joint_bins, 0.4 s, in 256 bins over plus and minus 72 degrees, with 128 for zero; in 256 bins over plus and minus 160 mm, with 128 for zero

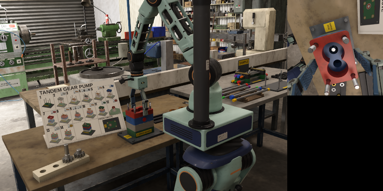R joints -26 27 -21 121 16 35 84, 434 55 139, 0 0 -100, 100 0 0, 98. Torso joints 425. Base. Camera -723 800 608, 80 -54 -27, -57 -82 -5

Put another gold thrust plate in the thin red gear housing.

124 116 123 124 120 143 133 180 128 128 128 128
